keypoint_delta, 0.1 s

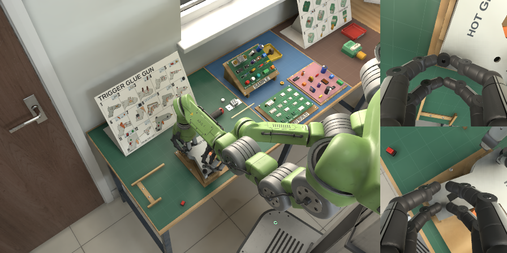R 68 1191 670, -53 85 -6, -12 0 99, 6, tips 18 -11 147, 18 10 146, -18 11 146, -18 -11 146. L -33 1199 756, -4 100 -6, 81 0 -59, 14, tips 18 15 146, 18 -15 147, -18 -6 143, -18 7 143. Base. Camera 2009, 0 81 58, 100 0 0

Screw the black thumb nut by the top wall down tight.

R501505500502501499502501499t500500500i500500500m500505502r500495502 L497500504476501508514501506t500491497i500515494m500503499r500496498 B500500500
